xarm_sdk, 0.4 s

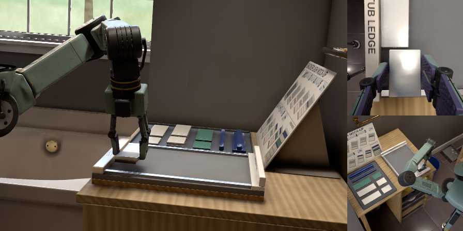R 546 -132 76, 14 24 -96, 94 -35 5, 51. Base. Camera 378 -1171 360, 24 95 -19, 97 -23 7
arm.set_servo_cartesian([545.8, -132.3, 76.4, 177.3, -15.8, 70.3])
arm.set_gripper_position(359)
base.move(0.0, 0.0, 0.0)

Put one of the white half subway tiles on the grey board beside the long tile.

arm.set_servo_cartesian([546.7, -132.4, 65.8, 177.3, -15.8, 70.3])
arm.set_gripper_position(292)
